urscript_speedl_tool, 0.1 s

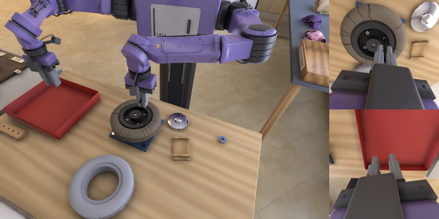R -429 466 573, 0 100 0, -98 0 21, 25. L -71 485 484, 0 100 0, 96 0 -28, 8. Base. Camera 637, 1 73 68, 100 -2 0

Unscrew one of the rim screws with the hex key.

speedl(in_tool([0.000, 0.000, 0.000, 0.00, 0.00, 0.00]), a=5) # right
rq_move(188) # right
speedl(in_tool([0.004, -0.007, 0.000, -0.03, 0.06, 2.23]), a=5) # left
rq_move(255) # left
set_base([0.000, 0.000, 0.00])
